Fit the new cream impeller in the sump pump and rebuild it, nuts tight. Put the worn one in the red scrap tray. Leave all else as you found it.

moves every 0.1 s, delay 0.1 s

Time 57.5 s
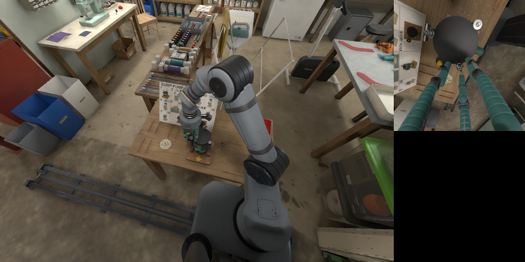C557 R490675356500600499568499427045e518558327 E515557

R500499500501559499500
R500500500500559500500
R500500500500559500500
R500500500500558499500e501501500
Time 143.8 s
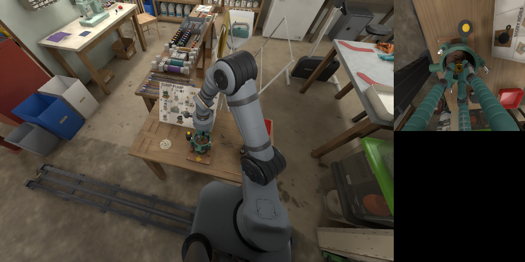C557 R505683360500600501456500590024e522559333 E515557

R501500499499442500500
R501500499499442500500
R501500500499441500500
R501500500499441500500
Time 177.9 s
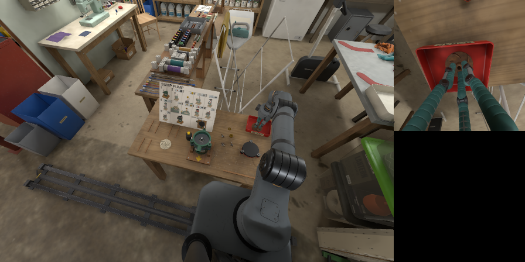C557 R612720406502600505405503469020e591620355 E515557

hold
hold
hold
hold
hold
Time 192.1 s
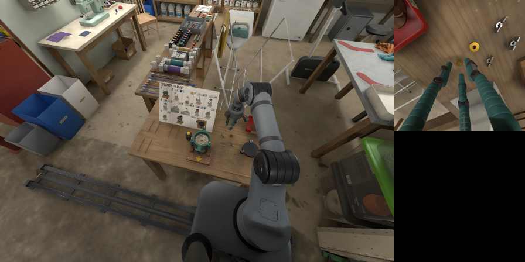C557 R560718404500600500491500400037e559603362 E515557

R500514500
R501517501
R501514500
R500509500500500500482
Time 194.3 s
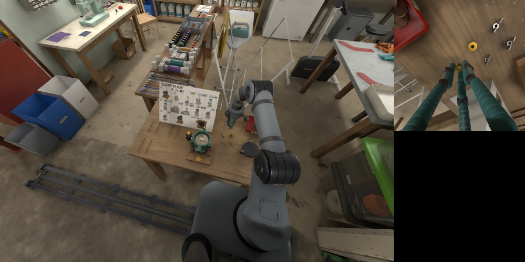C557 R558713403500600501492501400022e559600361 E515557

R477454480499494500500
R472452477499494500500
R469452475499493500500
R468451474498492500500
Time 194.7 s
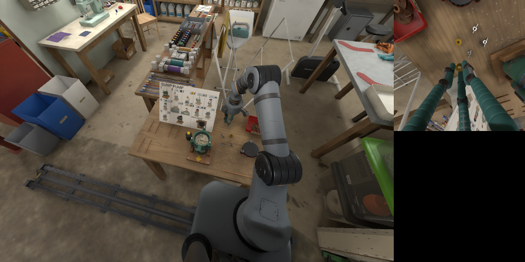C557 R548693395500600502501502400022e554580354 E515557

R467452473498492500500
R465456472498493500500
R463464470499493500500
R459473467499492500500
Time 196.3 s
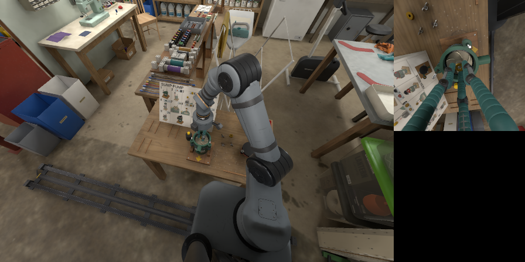C557 R505683360500600500528500404022e524560333 E515557

R500505501
R500502500
hold
hold
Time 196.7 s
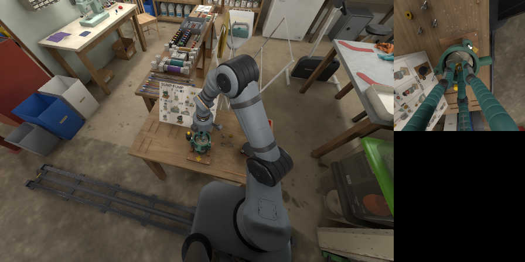C557 R505684360500600500529500404022e524561334 E515557

hold
R500501501500500500514
hold
hold
hold
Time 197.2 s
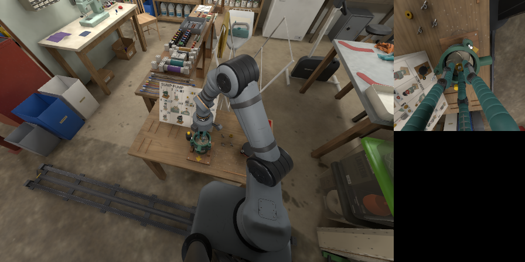C557 R505684360500600500529500404030e524561334 E515557

hold
R500500499
hold
hold
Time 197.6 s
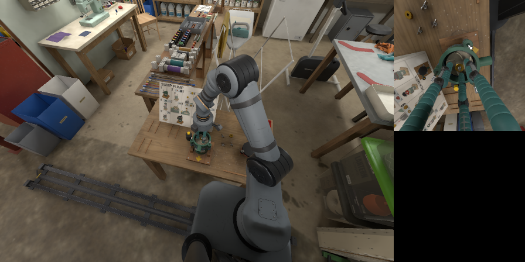C557 R505685360500600500529500404036e524561334 E515557

hold
R500496500
R500490500
R500482500
R500476500
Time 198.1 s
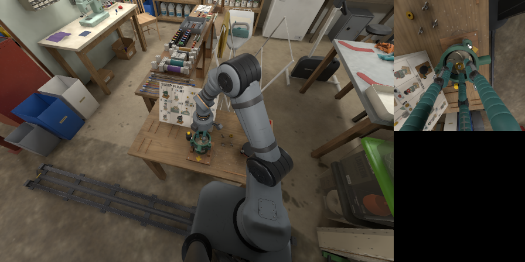C557 R505682360500600500528500404036e524560333 E515557

R502471502
R507471504500498500505
R517476509499495500500
R529484515499493499500
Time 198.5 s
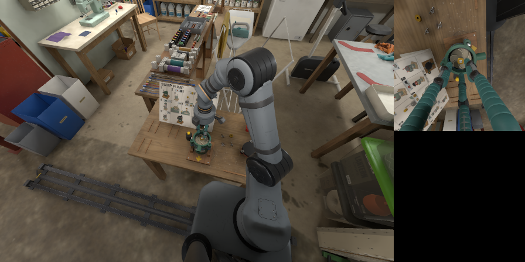C557 R507670361499600501531501405040e529554328 E515557

R542494521500490500500
R550502526500487500500
R552510526500485500500
R550518525500485500500
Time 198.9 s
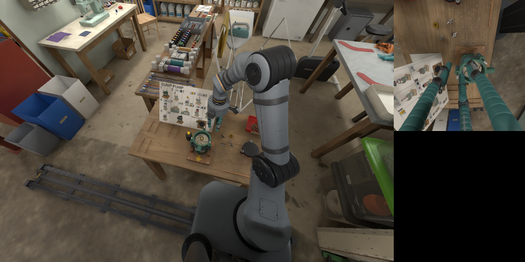C557 R525668370500600500546500411041e540553330 E515557

R545530523500485500500
R539540521500485500500
R534549518501485500500
R531553516501485500500
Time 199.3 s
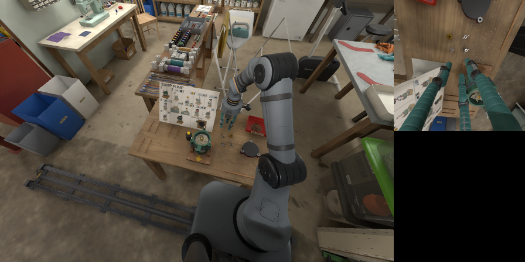C557 R544682380499600499565499424041e551562340 E515557

R529554515501485500500
R528553515502486500500
R524549513502488500500
R518543509502491499500
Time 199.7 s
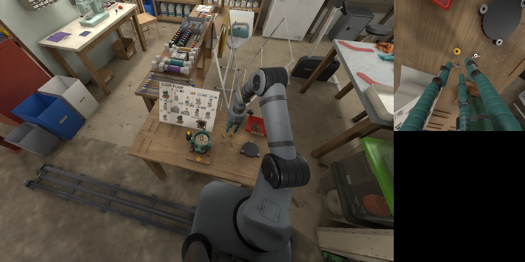C557 R557705386499600499579500439041e559580352 E515557

R509532506501495499500
R503520503501498500500
R500510501
hold
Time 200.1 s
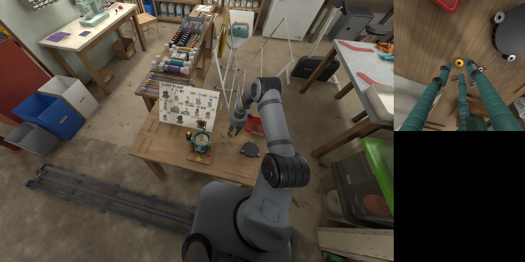C557 R561717388500600499583500445041e562593357 E515557

hold
hold
R500504501500500500495
R500508501
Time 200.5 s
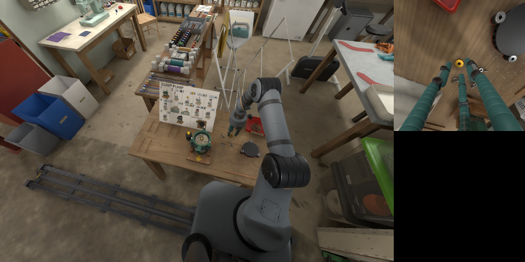C557 R561717388500600500583500445041e562593357 E515557

R500513501
R500515501
R500514500
R500509500501500500464
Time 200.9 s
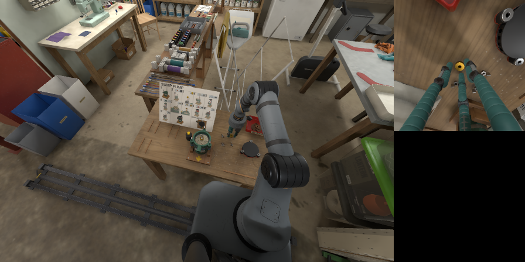C557 R561723388500600499583500445036e562598358 E515557

R500504500
hold
hold
hold
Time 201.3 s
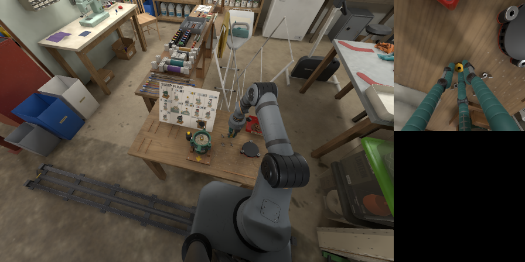C557 R561725388500600500583500445025e562600359 E515557

hold
hold
hold
hold
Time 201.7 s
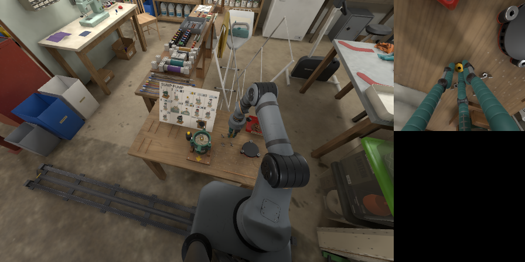C557 R561725388500600500583500445024e562600359 E515557

hold
R500497500
R500492500
R499484500
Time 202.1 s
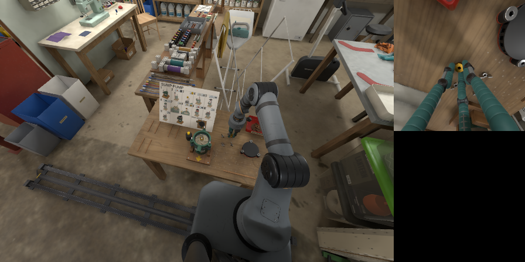C557 R561724388500600500583500445024e562600358 E515557

R498476499500499500500
R495467497500497500500
R491460495499495500500
R484455492499493499500
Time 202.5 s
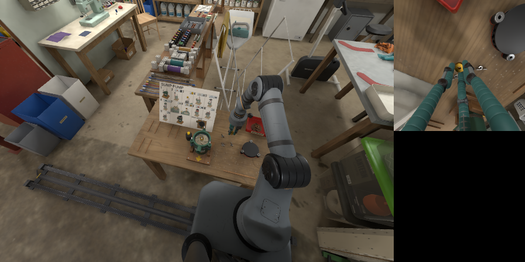C557 R559712387500600501585501447024e562590356 E515557

R479452489499490500500
R474448486499488500500
R472447485499487500500
R471447485499486500500
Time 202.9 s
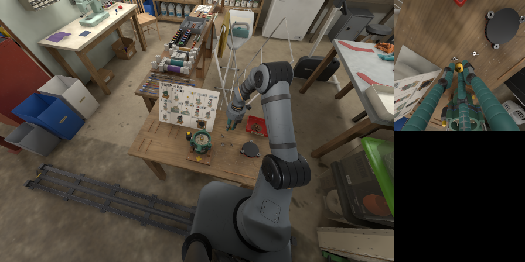C557 R550691383500600501592501461024e557573348 E515557

R469449484498486500500
R466456483498486500500
R462464481499486500500
R456475477499487500500
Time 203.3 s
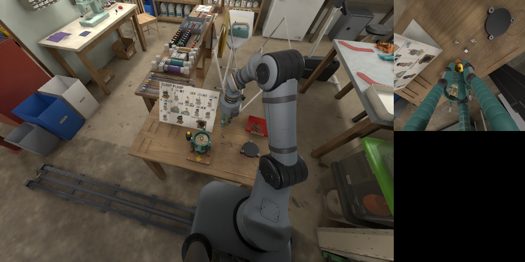C557 R536670376500600501598500480024e550558335 E515557

R450484475499487500500
R449493475499487500500
R451499476499488500500
R461507480499490500500
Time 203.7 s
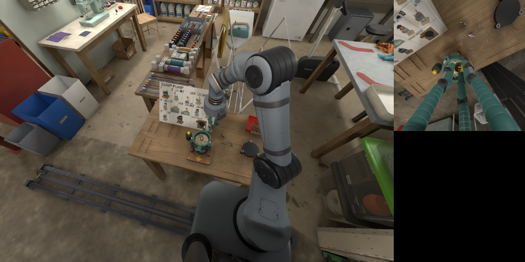C557 R515664365500600500600500499024e539552327 E515557

R473515486500493501500
R485523492500496501500
R494527497
R498526499
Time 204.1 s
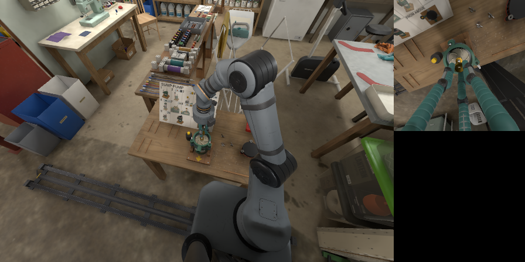C557 R505672360501600500600499509024e530555327 E515557

R500521500
R500515500
R500511500
R500506500
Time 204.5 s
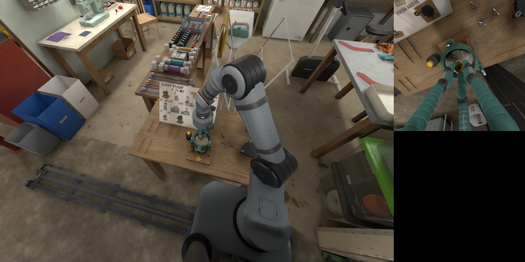C557 R505680360500600500600500508024e527560331 E515557

R501504501
hold
hold
R500502501
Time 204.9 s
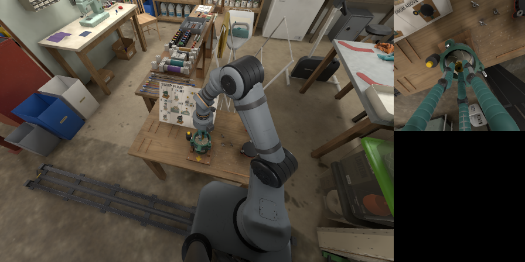C557 R505682360500600500600500508024e526561332 E515557

R500503501500504500500
R500503501500524500500e502503500
R500503501500547500500
R501503501500558500500
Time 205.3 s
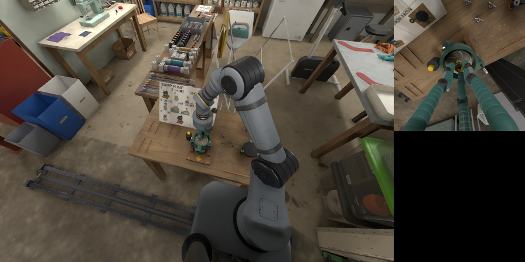C557 R505682360500600500599500484024e526561332 E515557

R501503501500559499500
R501503501500560499500
R501502501500560499500
R501502501500560500500
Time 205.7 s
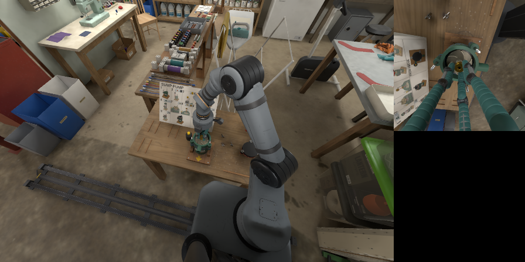C557 R505682360500600500551500414024e526561332 E515557

R501502500500560499500
R501502500500560499500
R501502500500560499500
R501502500500560499500
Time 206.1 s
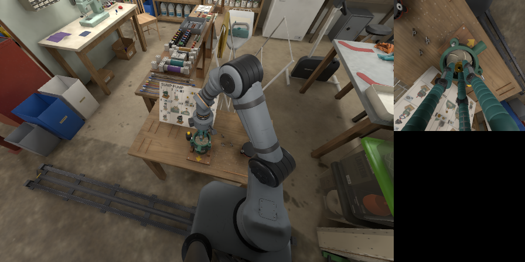C557 R505682360500600500467500406024e525560332 E515557

R500502500500561499500
R500502500500561499500
R500501500500560499500
R500501500500560499500
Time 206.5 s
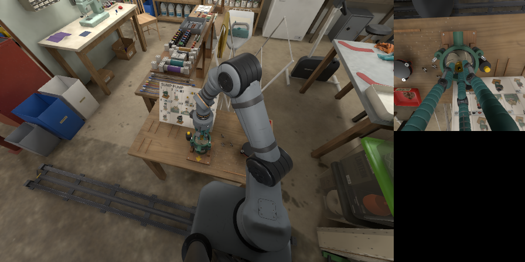C557 R505682360500600500406500467024e524560333 E515557

R500501500500559499500
R500501500500560500500
R500501500500560500500
R499501500500560499500
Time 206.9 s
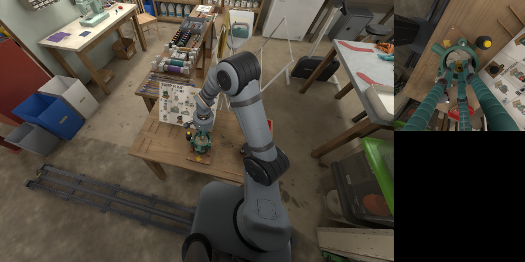C557 R505682360500600500415499552024e523559333 E515557

R499501500500560499500
R499501500500560500500
R499501500500560500500
R499500500500559499500
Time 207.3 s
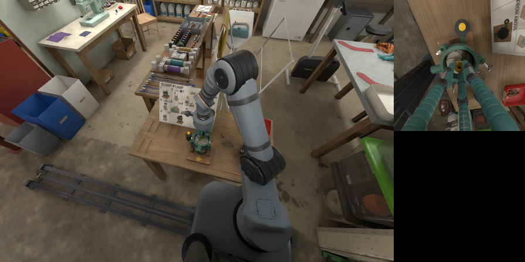C557 R505682360500600500487500599024e522558334 E515557

R499500501500554499512
R499500501500535500500
R499500501500514500500
hold
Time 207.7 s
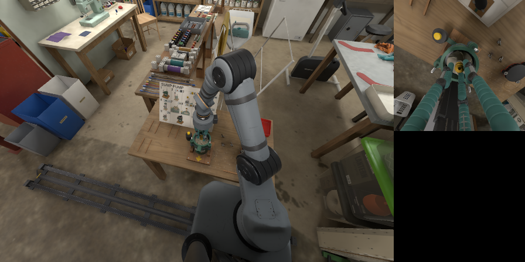C557 R505682360499600500548500587033e521558334 E515557

R501500500500495499500
R501500500500475500500
R500500500500454500500
R500501500500443500500
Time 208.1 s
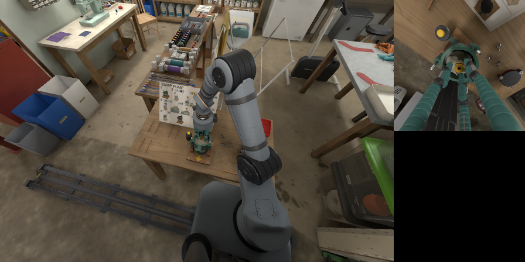C557 R505682360500600500526500596036e521558334 E515557

R500500500500442500500
R500500500499442501500
R500500500499442501500
R500500500500441500500
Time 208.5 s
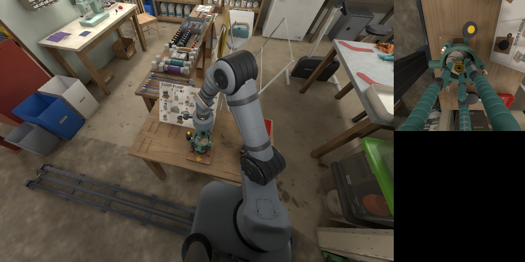C557 R505682360500600500443500582036e522558334 E515557

R500500500500442500500
R500500500499441500500
R501501500499442501500
R500501500499441501500
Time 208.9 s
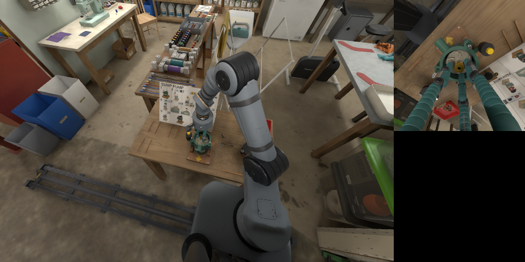C557 R505682360500600500400500509036e523559333 E515557

R500500500500442501500
R500499500500441500500
R500500500500441500500
R500500500500441500500
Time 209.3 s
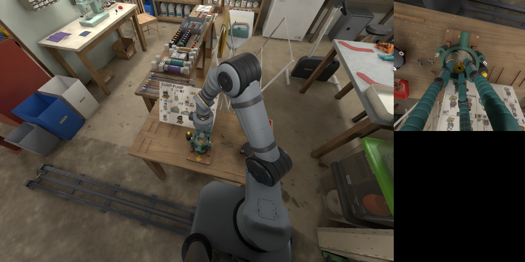C557 R505682360500600500429500430036e524560333 E515557

R500500500499442500500
R500500500499441500500
R500501500500442500500
R500500500500442501500
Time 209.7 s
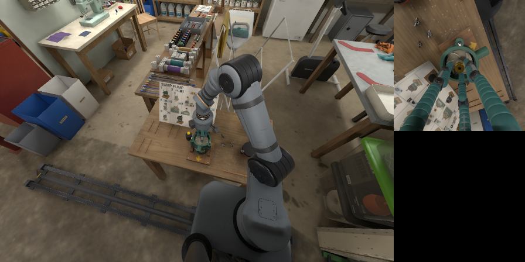C557 R505682360500600500508500400036e525560332 E515557

R500500500499441500500
R500500500500441500500
R500500500500441500500
R500500500500442500500
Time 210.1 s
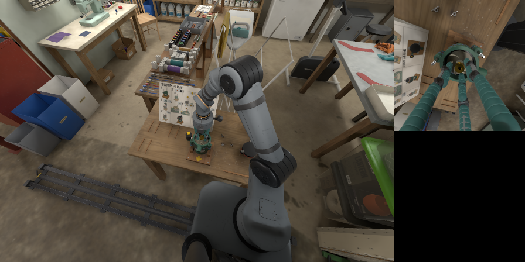C557 R505682360500600500581500442036e526561332 E515557

R500500500499445500464
R500500500499466500500
R500500501500488500500
hold
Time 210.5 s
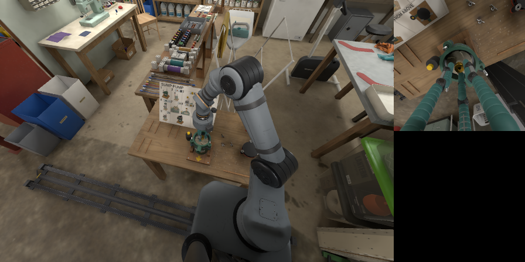C557 R505682360500600500600500501026e526561332 E515557

hold
hold
hold
hold
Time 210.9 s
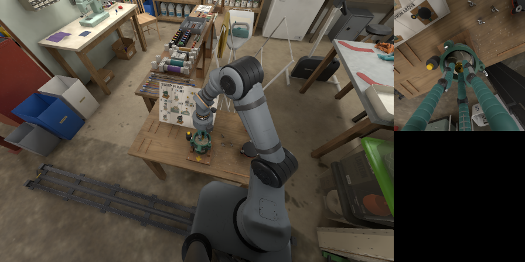C557 R505682360500600500600500502025e526561332 E515557

hold
hold
R500500500500525500500
R500500500500549500500
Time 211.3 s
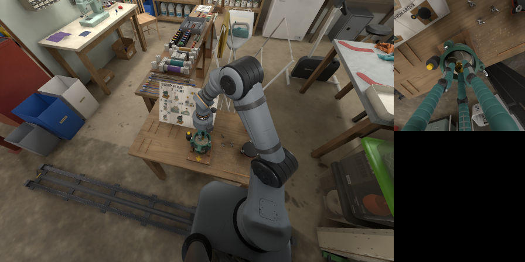C557 R505682360500600500600500498024e526561332 E515557

R500500500500559500500
R500500500501560500500e501501499
R500500500501560500500
R500500500500559500500
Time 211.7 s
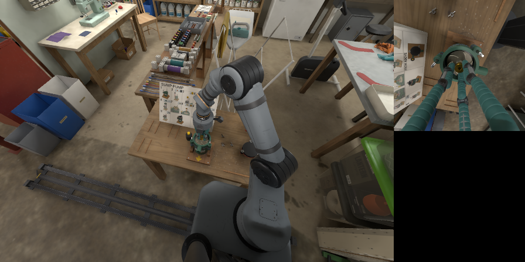C557 R505682360500600500563500422024e526561332 E515557

R500500500500559500500
R500500500500559499500
R499500500500559500500
R499500500500559500500
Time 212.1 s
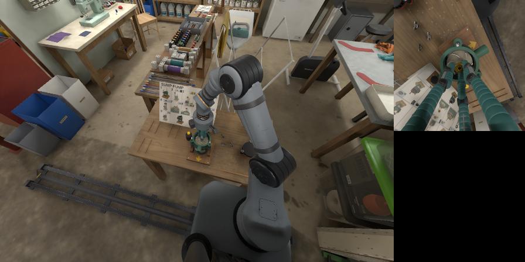C557 R505682360500600500479500402024e525561332 E515557

R499500501500559500500
R500500501500559500500
R500500501500559499500
R500500501500560499500
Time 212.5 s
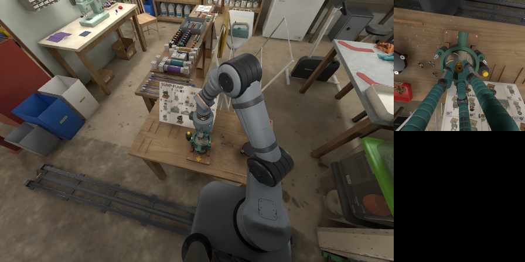C557 R505682360500600500412500453024e525560333 E515557

R500500501500559499500
R500500501501559500500
R500500501501560500500
R500500501500559499500
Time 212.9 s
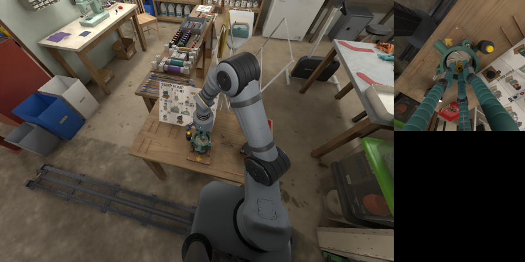C557 R505682360499600500408500539024e524559333 E515557

R500500501500560499500
R500500501501560499500
R500500501501559499500
R500500501500559499500
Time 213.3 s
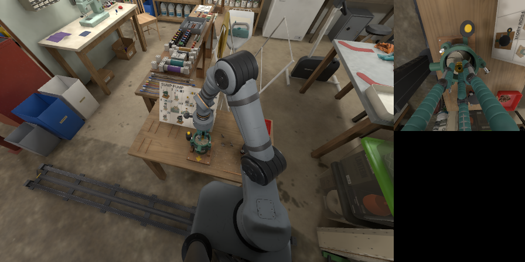C557 R505682360500600500472500596024e522559334 E515557

R501500501500559499500
R501500500500555499512
R500500500500535499500
R500500500500513499500
